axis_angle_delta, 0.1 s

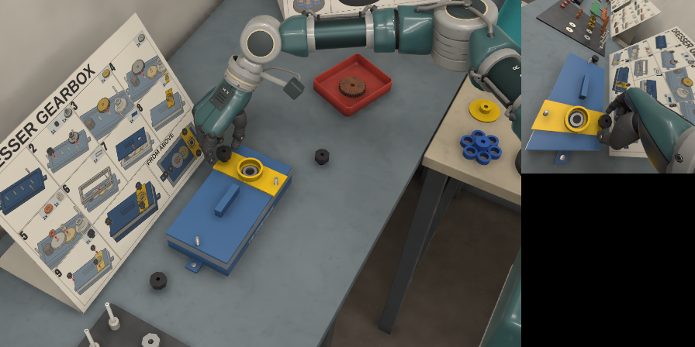R 621 -168 78, 0 0 -100, 34 94 0, 23, tips 15 21 124, 15 73 126, 6 43 74, -10 40 66, -22 39 59. Base. Camera 171 486 1043, 30 -53 -79, -87 -50 0

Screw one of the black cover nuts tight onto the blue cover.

position: 0.1 0.1 0.0; rotation: 0.01 -0.01 1.00 27.6; gripper: 2.3; thumb: 0.0 0.0 0.0; index: 0.0 0.0 0.0; middle: 0.0 0.0 0.0; ring: 0.0 0.0 0.0; little: 0.0 0.0 0.0
base: 0.0 0.0 0.0
